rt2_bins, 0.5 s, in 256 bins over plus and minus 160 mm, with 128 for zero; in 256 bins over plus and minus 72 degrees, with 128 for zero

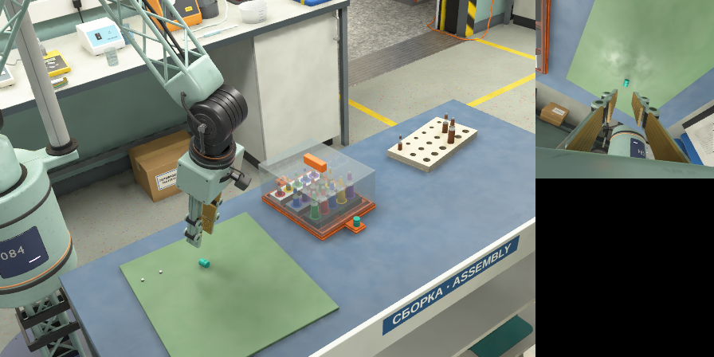R 536 354 123, -31 -10 -94, 43 -90 -4, 38. Base. Camera 1497 -10 930, -72 41 -56, 55 83 -9

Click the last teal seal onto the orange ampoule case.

0 129 129 94 123 131 114 200 128 128 128
